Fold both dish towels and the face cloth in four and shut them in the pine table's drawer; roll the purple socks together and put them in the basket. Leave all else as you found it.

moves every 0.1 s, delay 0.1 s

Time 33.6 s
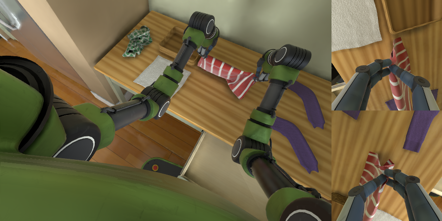C565 R607652362511599507494508400000t500491644i512503646m488502646e573639273 L547652397505599509580491560000t500514643i512502644m488502645e487629317 E521565

R472541453501499505500 L471542453
R473543453500499505500 L471543454498500499500
R473543453500500505500 L472544454498500499500
R473543454499500505500 L473543454497500500500
R473543455499500505500 L473543455496500500500
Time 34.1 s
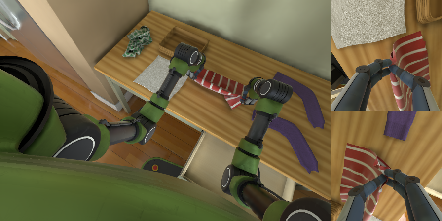C565 R596670342504600508495509400000t500491644i512503646m488502646e564650249 L535670377506600507580490559000t500514643i512502644m488502645e473645298 E521565

R475542457498500504500 L474542457496500501500
R477540460498500503500 L476540461496499502500
R480534466498500502500 L480535467497499502500
R483529472498501502500 L484530473497499502500
R488521481498501501500 L488522480498500502500
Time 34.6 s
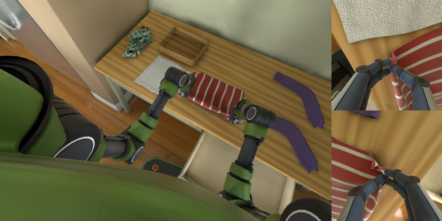C565 R586687325499600506495506400000t500491644i512503646m488502646e555653228 L525687361505600502580495560000t500514643i512502644m488502645e462652281 E521565

R493515487 L492514487
R496508493 L496507493
hold
hold
hold
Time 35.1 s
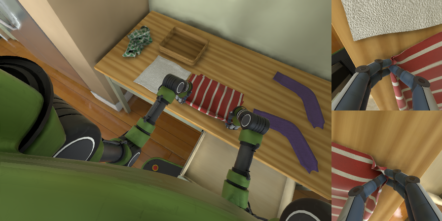C565 R583692321498600504494504400000t500491644i512503646m488502646e553653221 L523693356503600501580497560000t500514643i512502644m488502645e458653275 E521565

hold
hold
L500500500
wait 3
R499499498t500528482m500479487 L499500498i500516490m500519488
R498499496t500518490i500490493m500490493 L498500497t500485493i500505496m500508494
R497500495t500495498i500511499m500512499 L497500496t500503500i500484502m500485501
R497500495t500478501i500526501m500525501 L497499495t500517503i500470503m500471502
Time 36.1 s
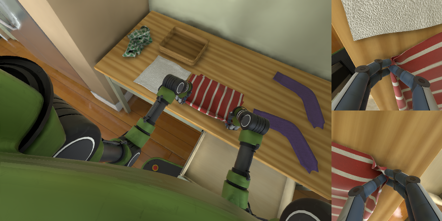C565 R583692320498600504494504400000t500492644i512504645m488503645e552653221 L522693356503600501580497560000t500513643i512500644m488501645e458653275 E521565

R496499493t500474502i500528501m500529501 L495499493t500521503i500468502m500467502
R494498490i500519501m500521501 L494499490t500515502i500479501m500477501
R491497484t500493500i500508500m500509500 L491498484i500491500m500490500
R488496479t500499500 L488495479t500501500i500498500
R486490478500499500500 L487490476
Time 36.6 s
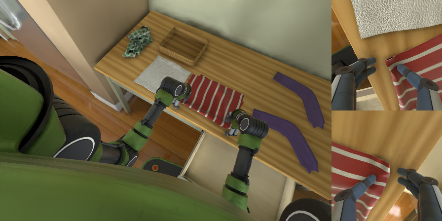C565 R580692316498600504494504400047t500467645i512531646m488531646e551653217 L520693352503600501580497560046t500532645i512469646m488469647e456653272 E521565

R487484482500498500500 L489484477500502500500
R490479495499494500500 L497480482500506500500
R494478512499490500500 L506478488500511501500
R497481531499484499500 L517481493500517501500
R499485545499479499500 L525484496500523501500
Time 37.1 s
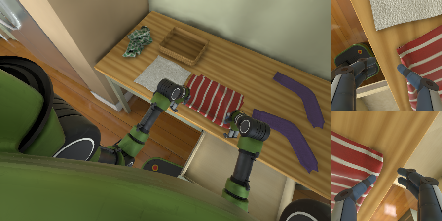C565 R576685314498600504502504400046t500468645i512531646m488531646e550652214 L519685344503600501584497554046t500532645i512469646m488469647e452653267 E521565

R500488555499475499500 L531488497501527501500
R501490560499473499500 L534490497501529501500
R501490562500472499500 L535490497500530501500
R500490563500471499500 L535490497500530501500
R500490563500471499500 L535491497500531501500
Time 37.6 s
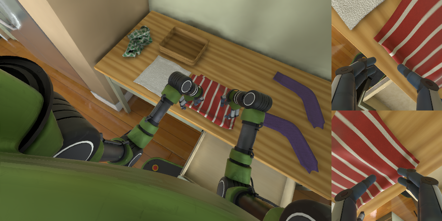C565 R576680338499600501539502408046t500468645i512531646m488531646e559652239 L532680343501600501599499516046t500532645i512469646m488469647e460652276 E521565

R500491563499472499500 L535491497500530501500
R501491562499472499500 L535491497500530501500
R501491561499473499500 L534491497500530501500
R500491556500475499500 L531491497499528501500
R500492549500478500500 L527492497499524501500
